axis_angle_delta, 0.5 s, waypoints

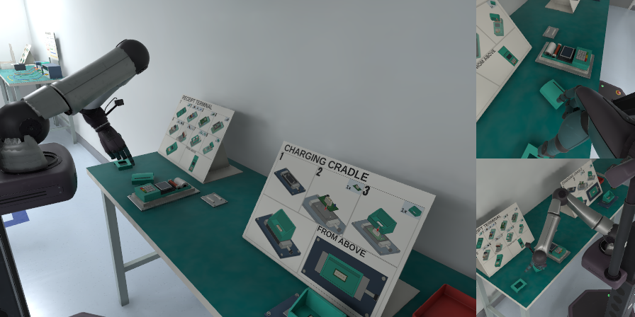R 371 337 90, 40 36 -84, 12 -93 -34, 61, tips 15 -5 125, 15 99 125, 6 43 74, -10 40 66, -21 39 59. Base. Camera 93 -976 583, 48 80 -37, 86 -51 0

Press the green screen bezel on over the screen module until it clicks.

position: -0.2 10.3 -3.3; rotation: -0.90 -0.29 -0.32 20.7; gripper: 6.1; thumb: 0.0 0.0 0.0; index: 0.1 0.1 0.0; middle: 0.0 0.0 0.0; ring: 0.0 0.0 0.0; little: -0.1 0.0 -0.1
base: 0.0 0.0 0.0
